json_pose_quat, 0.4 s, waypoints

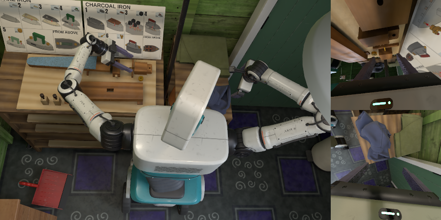R 387 -301 273, 34 -6 -94, 90 -29 34, 128. L 566 218 84, 2 -77 -64, 100 2 0, 80. Base. Camera -305 151 1425, 41 -9 -91, 3 -99 11
{"right": {"position": [0.387, -0.301, 0.273], "rotation": [0.126, 0.793, 0.584, 0.119], "gripper": 0.128}, "left": {"position": [0.566, 0.218, 0.084], "rotation": [0.303, 0.633, 0.648, -0.295], "gripper": 0.080}, "base": [0.000, 0.000, 0.000]}

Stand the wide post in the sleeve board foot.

{"left": {"position": [0.567, 0.194, 0.047]}}
